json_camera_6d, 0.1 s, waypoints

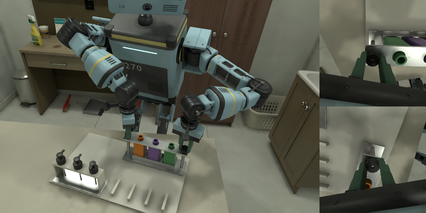R -136 114 970, -6 81 58, -20 -58 79, 26. L 103 168 921, -6 81 58, -88 -32 35, 26. Base. Camera 807, 6 -81 -58
{"right": {"position": [-0.136, 0.114, 0.970], "rotation": [-0.979, 0.067, -0.194, -0.196, -0.580, 0.790], "gripper": 0.026}, "left": {"position": [0.103, 0.168, 0.921], "rotation": [-0.471, 0.491, -0.733, -0.880, -0.317, 0.353], "gripper": 0.026}, "base": [0.000, 0.000, 0.000]}

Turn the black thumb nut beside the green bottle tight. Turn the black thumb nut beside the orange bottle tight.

{"right": {"position": [-0.136, 0.113, 0.970], "rotation": [-0.991, -0.118, 0.063, 0.119, -0.572, 0.812], "gripper": 0.000}, "left": {"position": [0.103, 0.166, 0.920], "rotation": [-0.720, 0.368, -0.589, -0.692, -0.453, 0.562], "gripper": 0.000}, "base": [0.000, 0.000, 0.000]}
